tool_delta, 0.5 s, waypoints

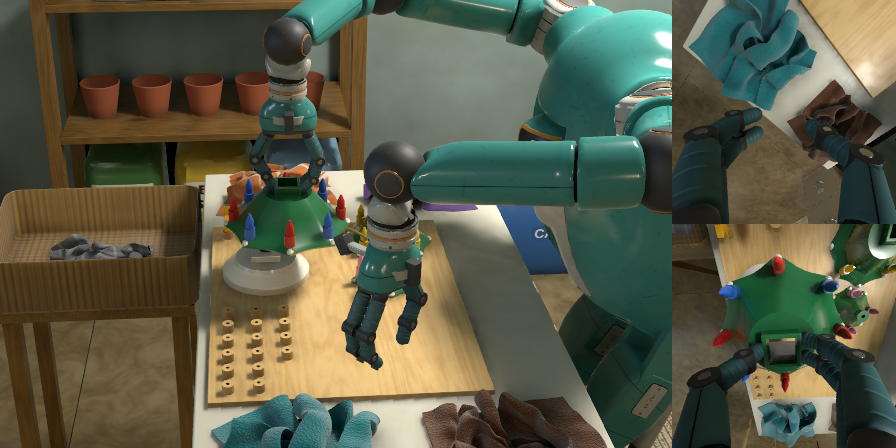R -70 747 1562, 0 100 0, 100 0 8, 36, tips 0 -29 145, 12 24 147, -12 24 147. L 69 748 1099, -1 100 0, 69 1 73, 46, tips 0 32 145, 12 -32 146, -12 -31 146. Base. Camera 1714, 0 47 88, 100 -1 0

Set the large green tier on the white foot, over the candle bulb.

R543460501500500501486t500521492i500482495m500483495 L500500501500500500501t500500500i500500500m500500500 B500500500
